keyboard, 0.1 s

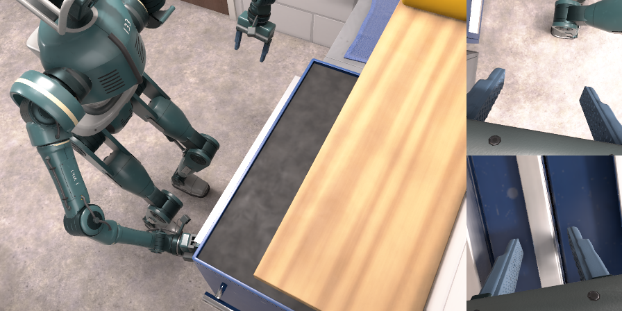R -197 1353 447, 98 1 -17, 2 -100 3, 51. L -73 1091 1023, -27 95 -15, -85 -17 50, 84. Base. Camera 1417, -10 86 50, 99 12 0

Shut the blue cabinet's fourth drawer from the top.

R> a8 w1 z5
